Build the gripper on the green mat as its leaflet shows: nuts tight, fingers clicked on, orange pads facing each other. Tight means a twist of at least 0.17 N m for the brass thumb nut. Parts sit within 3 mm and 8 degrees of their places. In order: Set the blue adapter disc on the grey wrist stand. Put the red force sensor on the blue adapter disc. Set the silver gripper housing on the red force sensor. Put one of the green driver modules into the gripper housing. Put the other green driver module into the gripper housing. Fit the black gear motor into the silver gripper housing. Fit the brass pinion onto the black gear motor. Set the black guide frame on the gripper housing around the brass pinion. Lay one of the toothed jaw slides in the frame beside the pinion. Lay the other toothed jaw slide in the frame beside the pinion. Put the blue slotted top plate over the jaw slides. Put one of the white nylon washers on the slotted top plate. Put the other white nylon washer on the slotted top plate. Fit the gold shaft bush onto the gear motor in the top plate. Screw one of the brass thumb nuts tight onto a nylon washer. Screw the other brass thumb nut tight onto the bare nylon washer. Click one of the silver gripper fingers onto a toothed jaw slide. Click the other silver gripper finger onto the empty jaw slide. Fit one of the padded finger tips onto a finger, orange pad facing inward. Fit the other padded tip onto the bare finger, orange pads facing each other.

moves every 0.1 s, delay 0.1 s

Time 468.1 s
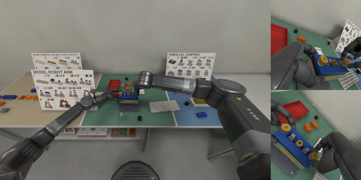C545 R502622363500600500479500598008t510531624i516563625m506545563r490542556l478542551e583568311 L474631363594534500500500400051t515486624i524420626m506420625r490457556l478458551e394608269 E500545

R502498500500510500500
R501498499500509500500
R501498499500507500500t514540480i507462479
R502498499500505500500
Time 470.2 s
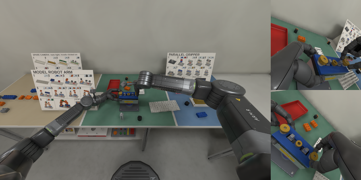C545 R502621363499600500480500598012t514528625i516565626m506545563r490543556l478542551e583569311 L474631363594534500500500400051t515486624i524420626m506420625r490457556l478458551e394608269 E500545

Rt500494499i500505499m500500502r500499501l500499501
Rt501492499i500508499m500501504r500499502
Rt501495500i499505500m500498507r500498506l501498505
Rt501499501m500498508r500499504l500499503
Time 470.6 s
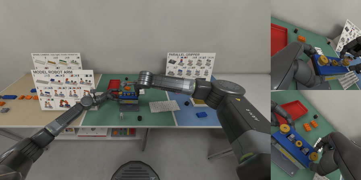C545 R502621363499600500480500598022t514522624i515571625m506546566r490542557l478541552e583569311 L474631363594534500500500400051t515486624i524420626m506420625r490457556l478458551e394608269 E500545

Rm500498506r500499507l501498506
Rt501501500m500500502
Rm500500502r500499504l501499504
hold
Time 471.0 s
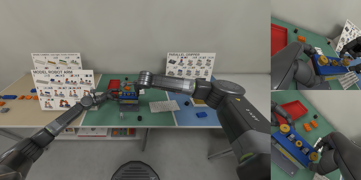C545 R502621363499600500480500598021t515522625i515572625m506543572r490541565l479539558e583569311 L474631363594534500500500400051t515486624i524420626m506420625r490457556l478458551e394608269 E500545

hold
R501494499
R501489499
R501482499
R501479499
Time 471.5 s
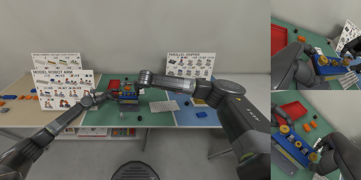C545 R502620363499600500480500598021t515522624i515572625m506543574r490540566l479539559e583568311 L474631363594534500500500400051t515486624i524420626m506420625r490457556l478458551e394608269 E500545

R501476499
R501478499e500486502 Lt502466491i499517497m499516496
R501486498 Lt500488499i500506500m500506499
R501494499 Lt500501500i500499500m500499500
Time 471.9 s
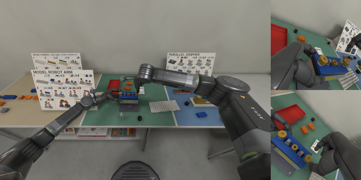C545 R502612363499600500480500598021t515522624i515572625m506543574r490540566l479539559e583564311 L474630363594534500500500400051t515486624i524419626m506420625r490457556l478458551e394608269 E500545

Lt500501500i500499500m500499500
Lt500501500i500498500m500498500
Lt500501500i500498500m500498500
Lt500505500i500494500m500495500r500501501l500501501
Lt500512499i500490500m500490500r500502504l500500503
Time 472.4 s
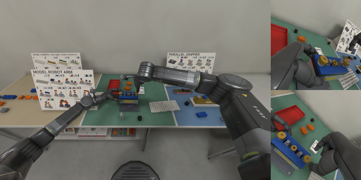C545 R502610363499600500480500598021t515522624i515572625m506543574r490540566l479539559e583563312 L474630363594534500500500400057t515489625i524417626m506417625r490457556l478458551e394608269 E500545

Li500490500m500490500r500501503l500501503
Lt500506500i500495500m500494500r500501507l501502506
Li500500499m500499500r500501505
L496497499t500499501r500501505l500500503
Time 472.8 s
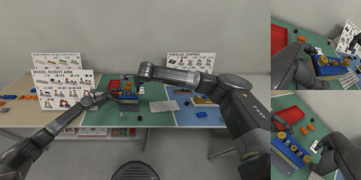C545 R502610363499600500480500598021t515522624i515572625m506543574r490540566l479539559e583563312 L474630363594534500500500400078t515500624i524406626m506407625r490459560l478460555e394608269 E500545

L490494499r500500502l500500502
L482491499t500499500r500500502
L479488498
L479486491
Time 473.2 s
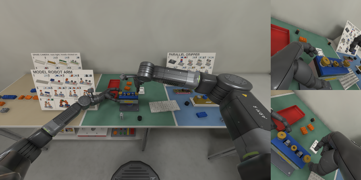C545 R502610363499600500480500598021t515522624i515572625m506543574r490540566l479539559e583563312 L470629363594534500500500400076t515499625i524408625m506408625r490460565l478461559e392607268 E500545

L482485483
L485484473
L490482469
L495487477
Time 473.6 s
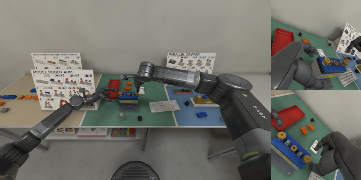C545 R502610363499600500480500598021t515522624i515572625m506543574r490540566l479539559e583563311 L462623357594535500500500400076t515499624i524408625m506408625r490460566l478461559e385603262 E500545

R501498499
hold
R501499500 L502499500
hold
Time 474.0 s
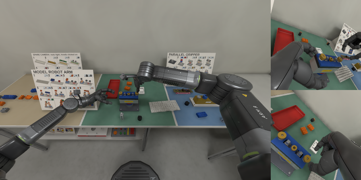C545 R502610363499600500480500598021t515522624i515572625m506543574r490540566l479539559e583563312 L461621352594535500500500400076t515499624i524408625m506408625r490460566l478461559e381600258 E500545

R500493497t500501500 L500491498
R498482494t500509499i501491499m500500499r500500499l500500499 L499477498500500501500
R491482487501503500500t500501500i500499500m500500501r500500501l500500501 L494464495500500505500e481466504
R482497476500506499500t500508499i501493499m500501500r499500500l500501500 L486459490500500511500e474451500
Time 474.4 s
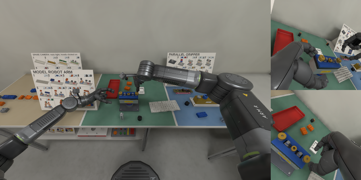C545 R502607362499600500480500598018t515524624i515571625m506543574r490540565l479539559e583561312 L461617352594535500500500400076t515499624i524408625m506408625r490460566l478461559e380598258 E500545

R474514466500508499500t500497501i500503501m500501501l500500501 L477461485500500516500
R471522461500509499500 L473465482500500520500
R470525460500509500500 L472468482500500521500
R471524461500509500500 L473469482500501521500
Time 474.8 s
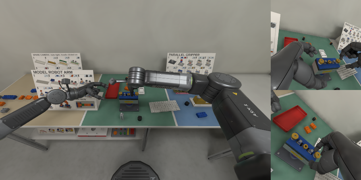C545 R493611351500600500489500599016t515526624i516569625m506544574r490540566l479539560e575564314 L453604347585552500500500400076t515499624i524408625m506408625r490460566l478461559e370579256 E500545

R473527464500509500500t500499500e463518502 L473469482500501521500
R477531470500509500500e466518500 L474469482500501521500
R484533479500508500500 L474469482500500521500
R492533487500507500500 L474469482500500522500
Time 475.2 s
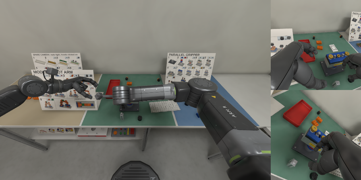C545 R482622338500600500502500600018t515524625i515570626m506544574r490540566l479539560e562571315 L441593340567574500500500400076t515499624i524408625m506408625r490460566l478461559e366565250 E500545

R498524495500505500500 L474470481500500521500
R501513498 L474470482500501521500
L474471482500501521500
L474470482500501522500
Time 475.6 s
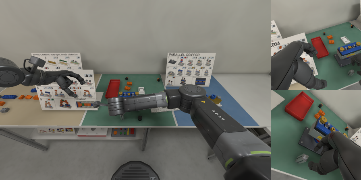C545 R480632334500600500509500600019t515524625i515570626m506544574r490540566l479539560e557577314 L429582333543590500501500400076t515499624i524408625m506408625r490460566l478461559e365558246 E500545

L474471482500500521500
L475472482500500521500
L478476484499501518500
L482479487499501516500
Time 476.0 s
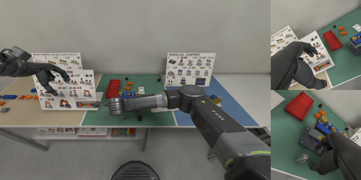C545 R480632334500600500509500600019t515524625i515570626m506544574r490540566l479539560e557577314 L417571326516599501501500400076t515499624i524408625m506408625r490460566l478461559e365556246 E500545

L488485491499501511500
L495491495500500506500
hold
hold
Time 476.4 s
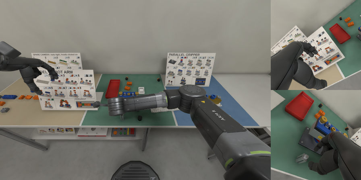C545 R480632334500600500509500600019t515524625i515570626m506544574r490540566l479539560e557577314 L411565323501600500500500400076t515499624i524408625m506408625r490460566l478461559e365556248 E500545

hold
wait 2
L502499500
L503499499
hold
